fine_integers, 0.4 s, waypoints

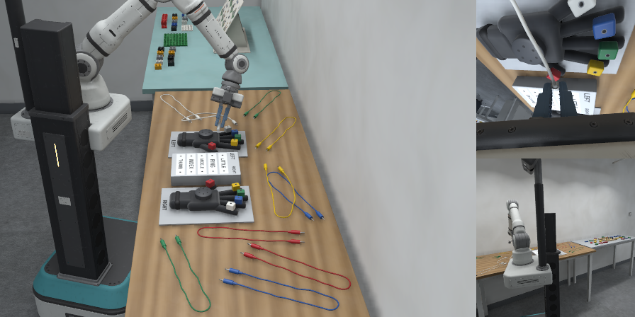R 81 -493 103, -54 14 -83, 16 -95 -26, 10. Base. Camera -1697 -1009 1051, 84 21 -51, 25 -97 1
8078,-49280,10317,-28022,-3402,7944,1015,0,0,0

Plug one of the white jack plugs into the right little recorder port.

696,-51443,11266,-28252,-430,954,31,14,0,1
